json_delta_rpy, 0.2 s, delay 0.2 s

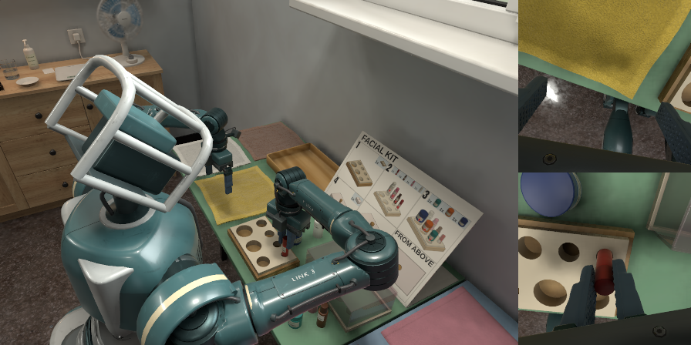R 400 -28 81, 0 0 -100, 20 -98 0, 17. L 360 265 126, 0 0 -100, 0 -100 0, 110. Base. Camera -69 -556 823, 47 66 -59, 82 -58 1

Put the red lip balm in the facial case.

{"right": {"position": {"x": 0.0, "y": -0.1, "z": -3.5}, "grip": 0.14}}
